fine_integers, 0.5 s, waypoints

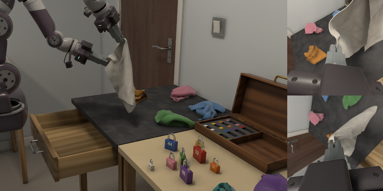R 515 -93 1171, 59 13 -80, -66 -49 -57, 2. L 498 25 1057, 84 -32 -43, -50 -76 -41, 2. Base. Camera -15 -1278 1363, 45 84 -31, 88 -47 2
51529,-9344,117122,-23045,12792,-6655,197,49792,2498,105693,-23887,10526,-16371,194,0,0,0

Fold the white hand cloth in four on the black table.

49054,-10477,114901,-25290,9604,-6651,130,47968,5389,108379,-23324,12864,-13119,12,-16,0,0
